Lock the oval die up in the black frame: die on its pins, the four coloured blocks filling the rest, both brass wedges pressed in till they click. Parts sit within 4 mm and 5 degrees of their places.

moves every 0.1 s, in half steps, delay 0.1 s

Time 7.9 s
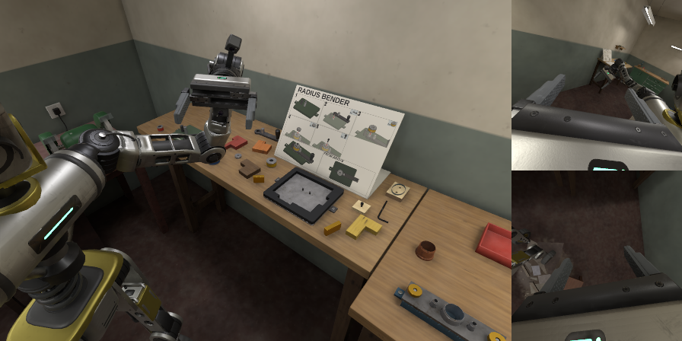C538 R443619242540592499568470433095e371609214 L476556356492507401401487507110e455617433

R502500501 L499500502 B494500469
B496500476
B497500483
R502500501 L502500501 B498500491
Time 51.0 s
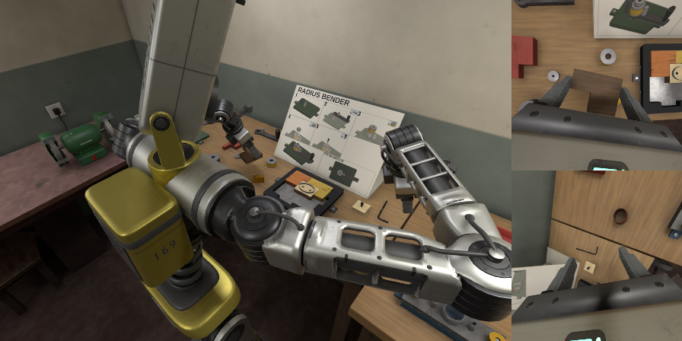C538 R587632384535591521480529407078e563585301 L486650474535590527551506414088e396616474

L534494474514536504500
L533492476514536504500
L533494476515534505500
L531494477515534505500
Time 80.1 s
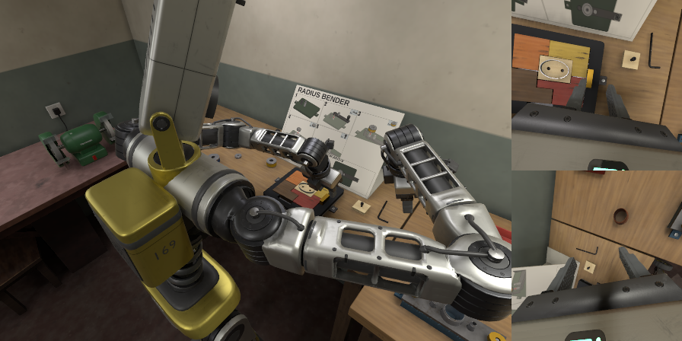C538 R587632384535591521480529407078e563585301 L546655415532591526566498425037e473615447

L501500397503534499500
L502506404504532500500
L503518435503522499500
L501528470502510501500
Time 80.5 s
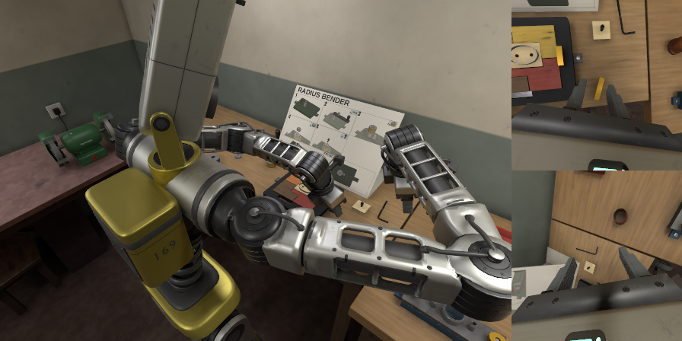C538 R587632384535591521480529407078e563585301 L546655395538591519547500412037e478614439

L500522491
hold
hold
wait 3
L499518502500500500490
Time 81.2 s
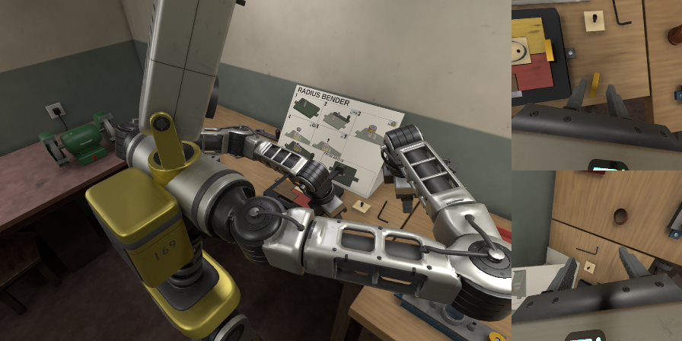C538 R587632384535591521480529407078e563585301 L546658393538591519545500411037e478616436

L499536502
L501538503
L501532503
L499526502
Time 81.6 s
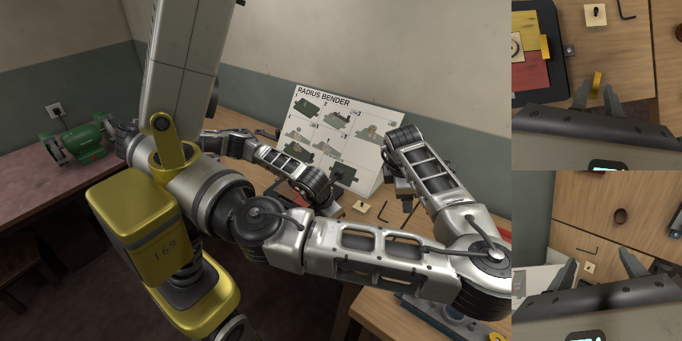C538 R587632384535591521480529407078e563585301 L546664393538591519545500411027e478618436

L498522499
L500512500
L500504500
hold
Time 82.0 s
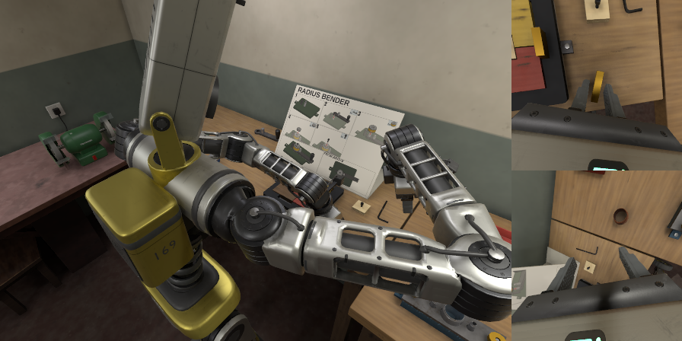C538 R587632384535591521480529407078e563585301 L546669393538591519545500411027e477620436

hold
L500500500500500500473
hold
hold
hold
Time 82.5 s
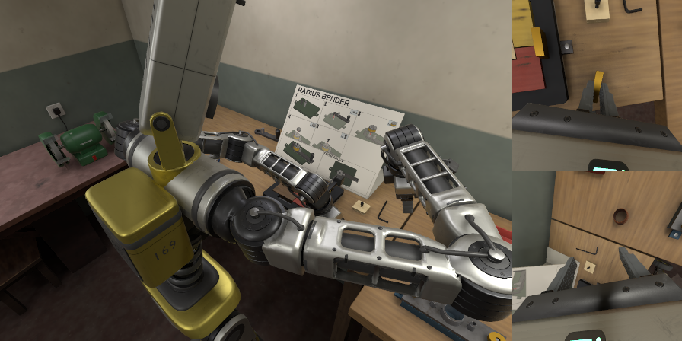C538 R587632384535591521480529407078e563585301 L546669393538591519545500411012e477620436

L500484500
L500454500
L497426503500504500500
L490412508499510502500
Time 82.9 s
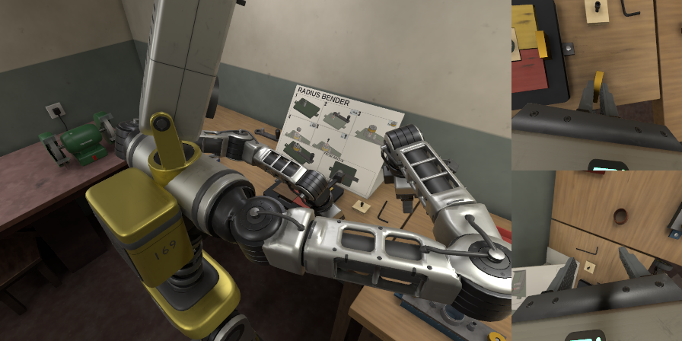C538 R587632384535591521480529407078e563585301 L546664393538591519545500411012e477618436

L482426520501520503500
L474458528503530503500
L468484532503534503500e469500549
L468494532503536503500
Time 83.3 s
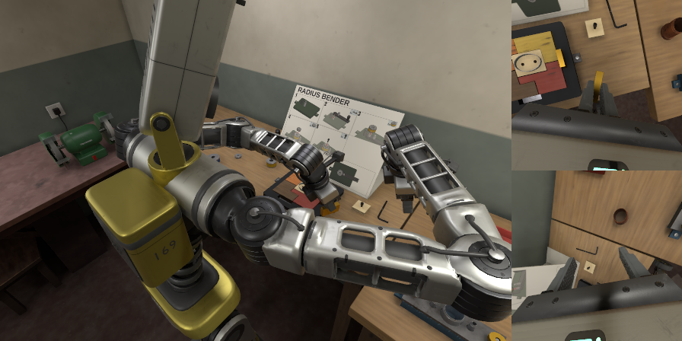C538 R587632384535591521480529407078e563585301 L542650397538591514531502405012e476612444

L470496528503538503500
L471496524503538503500
L472498522503536503500
L475498521504536502500
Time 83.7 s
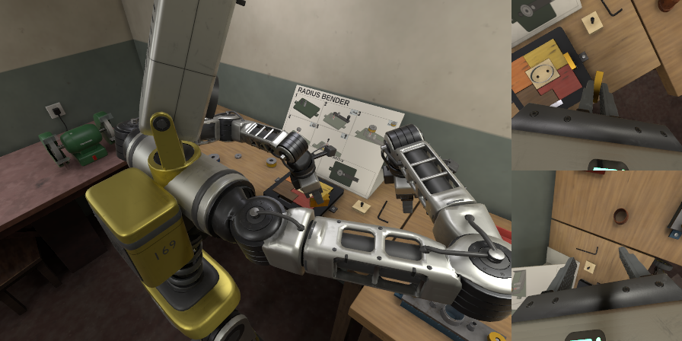C538 R587632384535591521480529407078e563585301 L536649403539592505504504400012e468612454

L475498521504536502500
L474498523501536503500
L473498525499538502500
L471498529500538500500
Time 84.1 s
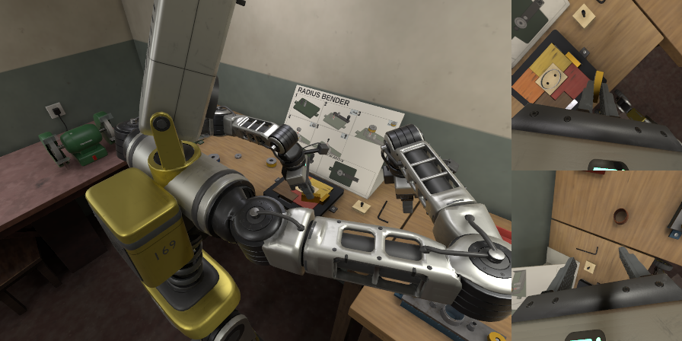C538 R587632384535591521480529407078e563585301 L530649408538593497477506403012e461611461

L469500534500536500500
L465502539497536501500
L458504544494536499500
L453508549492536498500
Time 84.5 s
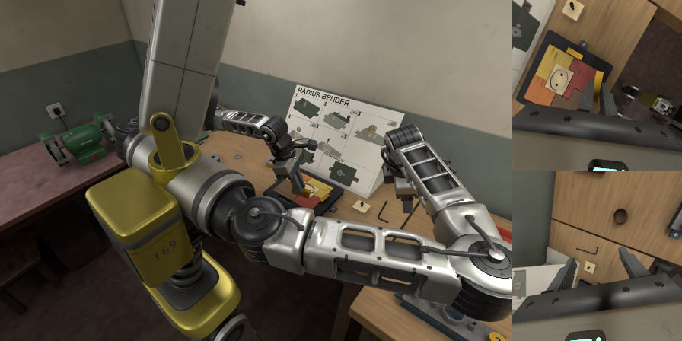C538 R587632384535591521480529407078e563585301 L523649415535593486451505413012e450611469

L457518546492532498500
L465532537494524499500
L478540523496516500500
L489542510
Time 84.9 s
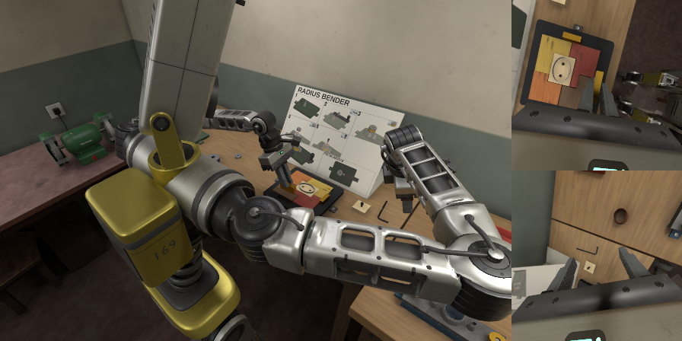C538 R587632384535591521480529407078e563585301 L515653425531591473433501426012e435613474

L497532501
hold
L500502500
hold
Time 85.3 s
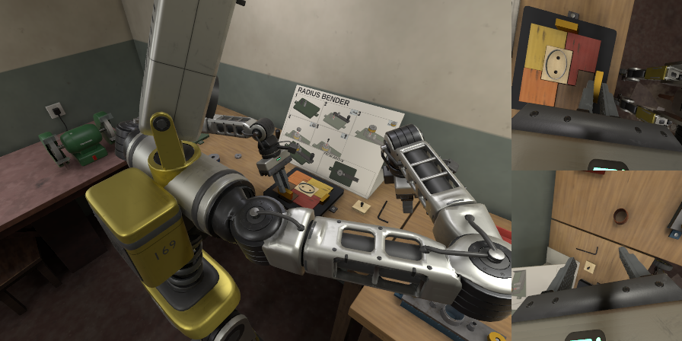C538 R587632384535591521480529407078e563585301 L513660426530591471430500428012e432616474

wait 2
L498508499
L497518501
L497522501
L500520500
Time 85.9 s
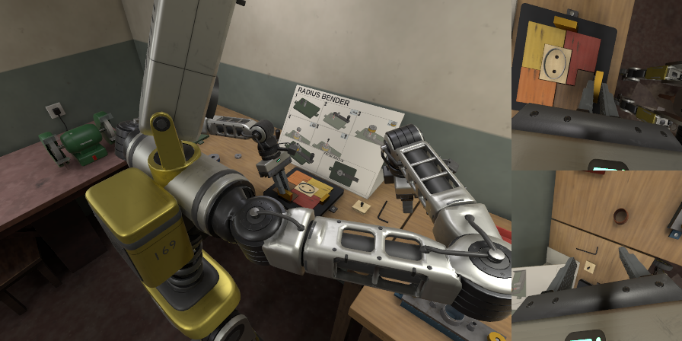C538 R587632384535591521480529407078e563585301 L513662426530591471430500428012e432617474

L500518500
L500516500
L500510500
hold
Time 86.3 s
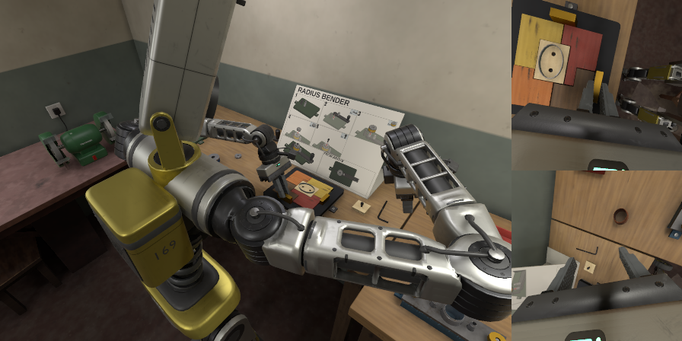C538 R587632384535591521480529407078e563585301 L513666426530591471430500428012e431619473

hold
hold
L500502500
L500508500
L500510500
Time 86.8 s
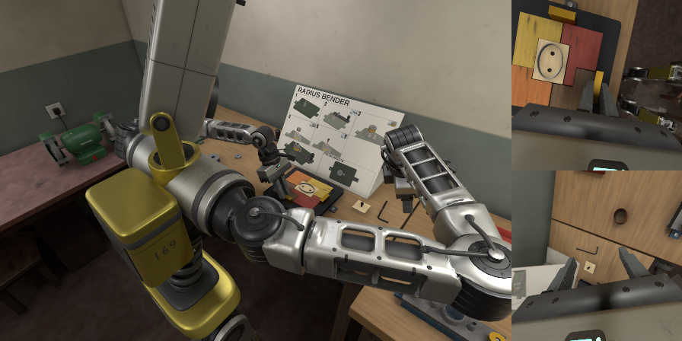C538 R587632384535591521480529407078e563585301 L513667426530591471430500428012e431620473

L500512500
L501516498
L501520498
L501526498
L502528496
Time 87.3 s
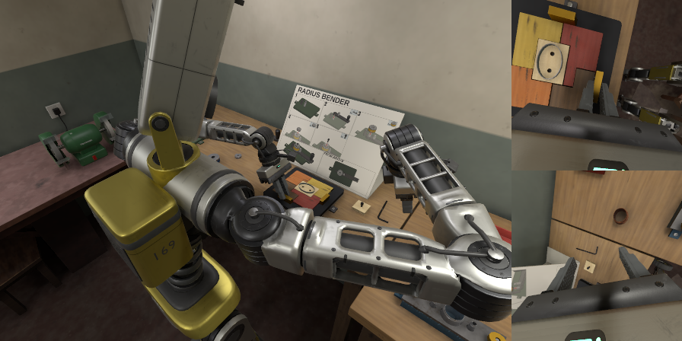C538 R587631384535591521480529407078e563585301 L513667426531591471430501428012e431620473

L503528497499498502500
hold
hold
L501518498
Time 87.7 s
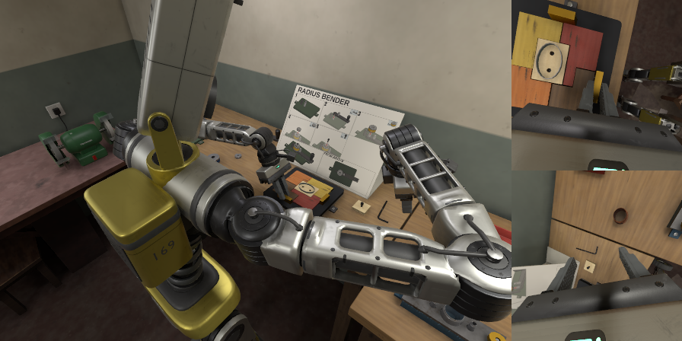C538 R587631384535591521480529407078e563585301 L513667426532590470430501428012e431620473

L501510498
L500502500
L499496502
L499494502
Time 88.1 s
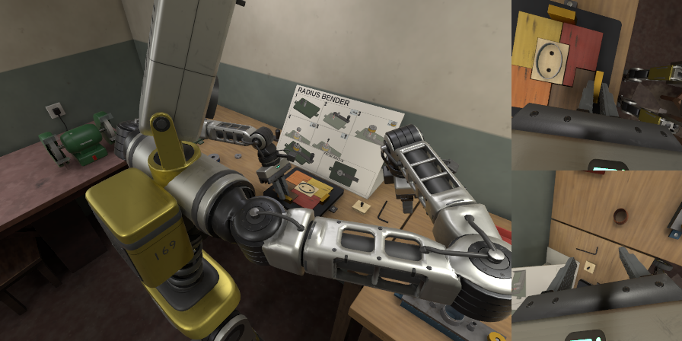C538 R587632384535591521480529407078e563585300 L513667426531590470430500428012e431620473

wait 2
L499494502500500500510
L499494502500500500508
hold
L498502499
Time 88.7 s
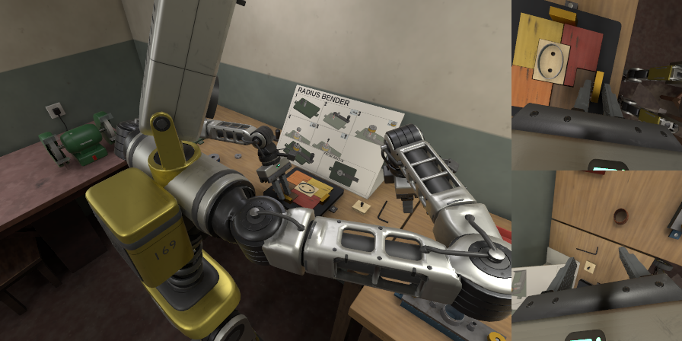C538 R587631384535591521480529407078e563585301 L513666426531590470430500428020e431620473

hold
hold
hold
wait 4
L500478500
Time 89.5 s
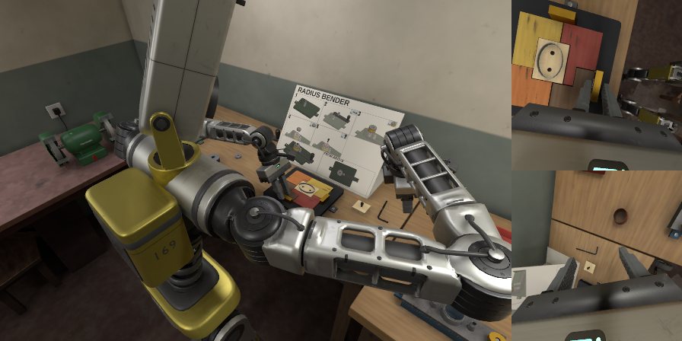C538 R587632384535591521480529407078e563585301 L513666426531590470430500428020e431620473

L498452499502500501540
L487430499507498499500
L475420497512498499500
L460418495519496498500
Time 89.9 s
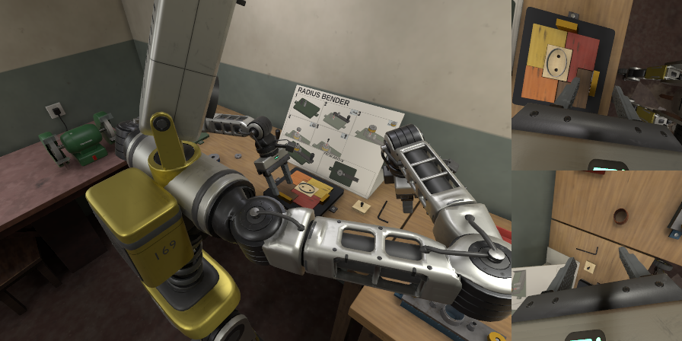C538 R587632384535591521480529407078e563585301 L511655426531591474431503428060e431616474

L452426494521496497500
L457444493519496498500
L470460497514498498500
L485480500
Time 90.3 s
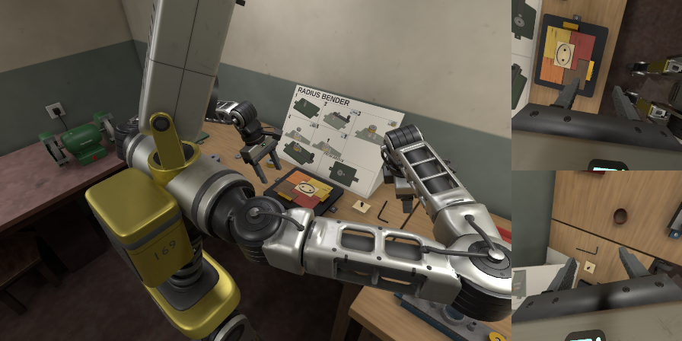C538 R587632384535591521480529407078e563585301 L502641424534593488433515427060e430606477

L496494500502500501500
L500500500
hold
hold
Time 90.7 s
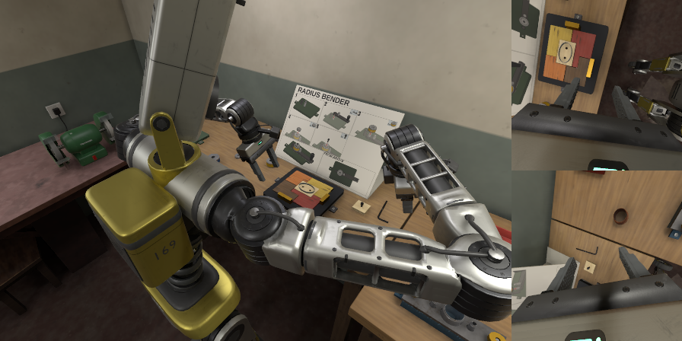C538 R587632384535591521480529407078e563585301 L501639424534593490433516427060e430605478

hold
hold
hold
hold
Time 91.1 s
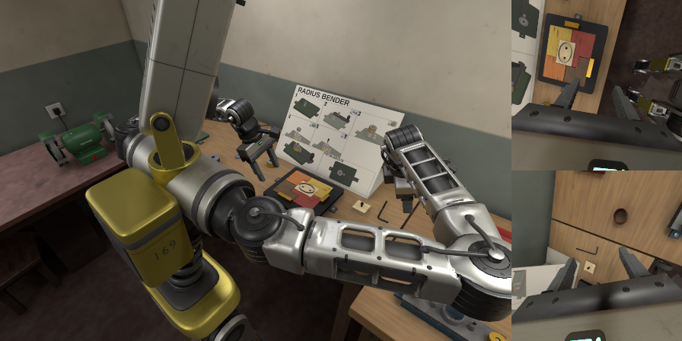C538 R587632384535591521480529407078e563585301 L501639424534593489433516427060e430605478

hold
hold
hold
hold
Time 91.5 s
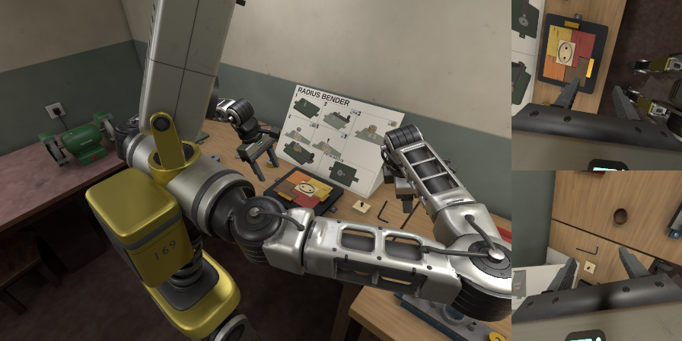C538 R587632384535591521480529407078e563585301 L501639424534593489433516427060e430605478

done
